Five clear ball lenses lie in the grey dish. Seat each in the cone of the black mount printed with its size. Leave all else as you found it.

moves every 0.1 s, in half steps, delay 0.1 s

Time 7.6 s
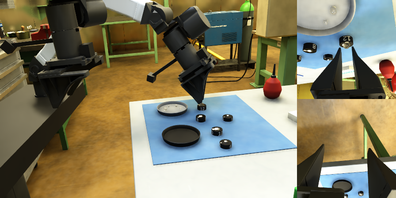C521 R449549392501600501507499600075 L533568425553582480536499593018

L400460491505512519500
L406482490505512519500
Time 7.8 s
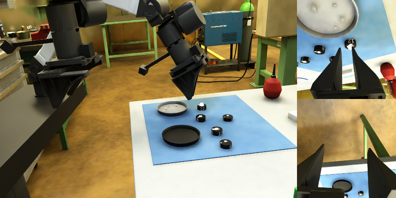C521 R449549392501600501507499600075 L525564425547587482539499592018

L420502494505510517500
L442518497504508513500
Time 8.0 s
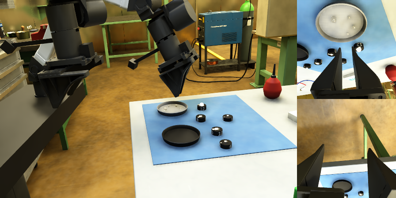C521 R449549392501600501507499600075 L517562424541589482542499591018

L466522499
L484514496
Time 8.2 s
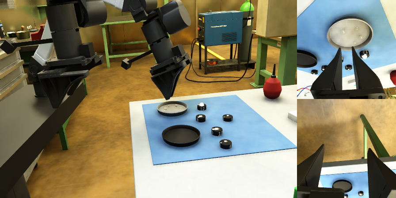C521 R449549392501600501507499600075 L511565424536592483544500590018

L495500493
hold
